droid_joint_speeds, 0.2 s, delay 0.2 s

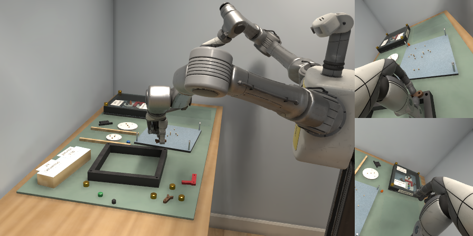R joints 79 76 -40 115 -104 102 -114, 538 -263 279, 0 0 -100, 97 -24 0, 104, tips 9 -10 133, 25 112 135, 7 113 135, -11 113 131. L joints 103 67 -110 120 100 -24 11, 590 135 80, -11 -6 -99, -54 84 1, 0, tips 18 -40 122, 19 -63 123, 7 -48 69, -11 -46 62. Torso joints 595. Base. Camera 181 1300 635, 27 -90 -35, -95 -31 6

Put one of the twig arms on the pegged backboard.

[0.00, 0.01, 0.01, -0.01, 0.01, -0.01, -0.01, 0.00, 0.000, 0.000, 0.000, 0.000, 0.000, 0.000, 0.000, 0.000, 0.000, 0.000, 0.000, 0.000, -0.58, -0.29, 0.70, 0.23, -1.47, -1.26, 2.37, 1.00, 0.000, 0.000, 0.000, 0.000, 0.000, 0.000, 0.000, 0.000, 0.000, 0.000, 0.000, 0.000, -0.004, 0.000, 0.000, 0.00]
